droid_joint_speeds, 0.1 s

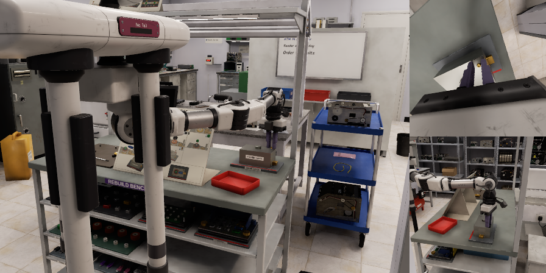R joints 44 88 -79 42 80 -96 12, 879 -280 94, 0 -1 -100, -26 -97 1, 16. Torso joints 671. Base. Camera -589 -604 514, 89 39 -25, 41 -91 1

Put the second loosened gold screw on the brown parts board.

[-0.07, -0.06, 0.17, -0.11, -0.17, -0.07, 2.04, 0.85, 0.000, 0.000, 0.000, 0.00]
